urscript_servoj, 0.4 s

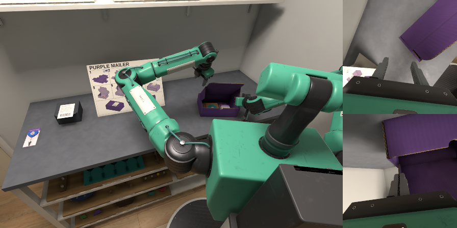R joints 117 26 -129 125 -152 68 119, 615 -82 117, 87 10 -48, -11 99 0, 2. L joints 100 41 -77 110 82 -97 21, 593 167 237, 40 0 -92, -67 -69 -29, 55. Torso joints 508. Base. Camera -269 270 747, 74 4 -67, 9 -99 4
servoj([2.0498, 0.4462, -2.2480, 2.1828, -2.6516, 1.1936, 2.0723]) # right
rq_move(250) # right
servoj([1.7400, 0.7190, -1.3398, 1.9267, 1.4247, -1.6975, 0.3678]) # left
rq_move(127) # left
set_torso([0.508])
set_base([0.000, 0.000, 0.0000])

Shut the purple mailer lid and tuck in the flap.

servoj([2.0493, 0.4428, -2.2495, 2.1769, -2.6386, 1.1874, 2.0653]) # right
rq_move(255) # right
servoj([1.7828, 0.6043, -1.3554, 1.7234, 1.5479, -1.7689, 0.0411]) # left
rq_move(106) # left
set_base([0.000, 0.000, -0.0003])
